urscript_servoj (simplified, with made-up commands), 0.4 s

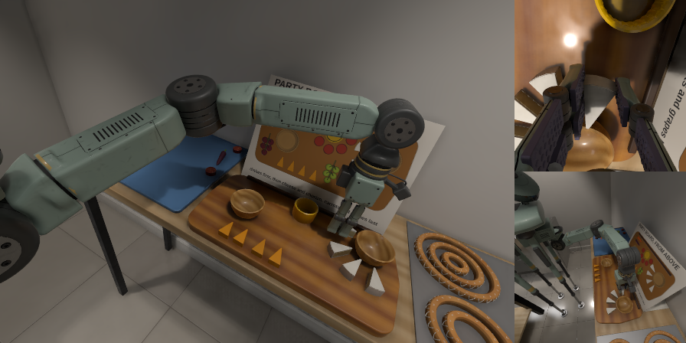R joints 29 108 88 71 73 98 0, 470 -549 68, -1 1 -100, 98 -20 -1, 27. Torso joints 583. Base. Camera 83 -346 435, 81 1 -58, 13 -98 16
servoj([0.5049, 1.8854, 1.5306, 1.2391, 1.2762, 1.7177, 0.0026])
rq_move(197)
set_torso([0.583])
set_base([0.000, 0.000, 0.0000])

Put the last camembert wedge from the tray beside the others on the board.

servoj([0.4914, 1.8571, 1.5493, 1.2761, 1.3010, 1.6765, -0.0087])
rq_move(209)
set_base([0.000, 0.000, 0.0001])
